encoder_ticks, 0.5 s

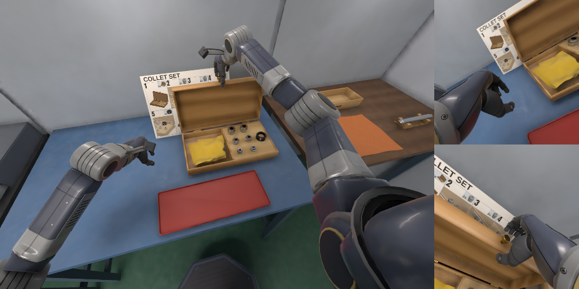R joints 17 87 -62 39 52 -61 19, 774 -194 274, 14 0 -99, 99 1 14, 58, tips 14 11 124, 21 83 125, 4 83 125, -12 84 122, -28 86 109. L joints 51 47 -74 114 29 -78 47, 503 126 158, 9 -21 -97, -100 1 -10, 13, tips 15 -27 124, 15 -67 125, 6 -44 74, -10 -40 66, -21 -39 59. Torso joints 648. Base. Head -14 50. Camera 110 -18 645, 62 -15 -77, -24 -97 0
2247,3034,1343,2495,2638,1348,2266,58,14,11,124,21,83,125,4,83,125,-12,84,122,-28,86,109,2625,2581,1200,3340,2383,1156,2582,13,15,-27,124,15,-67,125,6,-44,74,-10,-40,66,-21,-39,59,648,0,0,2048,1891,2614

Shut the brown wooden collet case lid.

2456,2913,1273,2937,2504,1304,2480,58,15,10,124,21,83,125,4,83,125,-12,84,122,-28,86,109,2625,2582,1201,3342,2383,1154,2583,13,15,-27,124,15,-67,125,6,-44,74,-10,-40,66,-21,-39,58,647,0,0,2048,1892,2614
